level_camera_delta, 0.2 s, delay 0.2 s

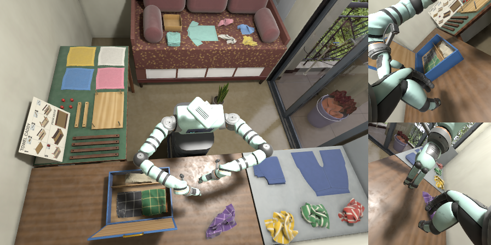R 185 1338 187, 0 100 0, 99 0 -16, 25, tips 13 21 104, 17 58 105, 4 58 105. L 257 1353 273, 0 100 0, 94 0 35, 25, tips 13 -20 104, 18 -58 105, 4 -58 105. Base. Camera 1580, 8 89 45, 100 -9 0

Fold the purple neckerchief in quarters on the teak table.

R500500501501501500502t500498500i500502500m500502500 L504501498500500500501t500501500i500499500m500500500 B500500500
